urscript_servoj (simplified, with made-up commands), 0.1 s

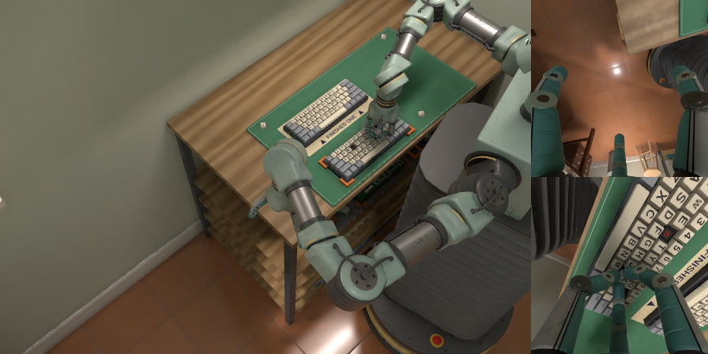R joints 91 21 -106 119 -123 90 -95, 383 -52 57, -1 0 -100, 97 -23 -1, 8, tips 0 -7 146, 14 7 146, -13 6 147. L joints 119 74 -104 108 -123 126 -101, 403 434 245, 0 0 -100, 0 -100 0, 142, tips 0 82 147, 71 -41 147, -71 -41 147. Torso joints 343. Base. Camera 57 947 1386, 33 -43 -84, -82 -57 -4
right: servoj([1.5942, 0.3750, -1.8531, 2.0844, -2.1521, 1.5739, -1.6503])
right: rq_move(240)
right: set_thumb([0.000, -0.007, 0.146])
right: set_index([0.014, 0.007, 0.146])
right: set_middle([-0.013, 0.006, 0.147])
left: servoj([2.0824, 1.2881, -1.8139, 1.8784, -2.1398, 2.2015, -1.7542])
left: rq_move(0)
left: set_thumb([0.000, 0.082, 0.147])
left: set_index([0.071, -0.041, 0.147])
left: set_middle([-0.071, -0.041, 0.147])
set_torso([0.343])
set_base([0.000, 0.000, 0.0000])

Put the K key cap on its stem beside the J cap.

right: servoj([1.5875, 0.3758, -1.8613, 2.0747, -2.1561, 1.5655, -1.6639])
right: rq_move(255)
right: set_thumb([0.000, -0.005, 0.145])
right: set_index([0.004, 0.004, 0.142])
right: set_middle([-0.004, 0.003, 0.143])
set_base([0.000, 0.000, -0.0003])
